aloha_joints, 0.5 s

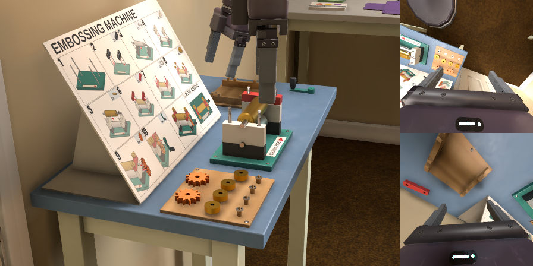R joints 105 37 -119 108 -58 -8 128, 510 -138 101, 28 6 -96, -49 87 -9, 97. L joints -19 125 12 105 -71 29 120, 433 420 242, 0 0 -100, 0 100 0, 110. Torso joints 728. Base. Camera 470 1179 484, 6 -92 -39, -100 -6 -2
[-0.327, 2.184, 0.217, 1.834, -1.237, 0.511, 2.092, 1.00, 1.832, 0.654, -2.082, 1.881, -1.014, -0.148, 2.235, 0.88, 0.728, 0.000, 0.000, 0.000]

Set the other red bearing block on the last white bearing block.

[-0.329, 2.184, 0.217, 1.833, -1.236, 0.510, 2.092, 1.00, 1.752, 0.886, -2.135, 1.779, -0.848, -0.299, 2.304, 0.88, 0.729, 0.000, 0.000, 0.000]
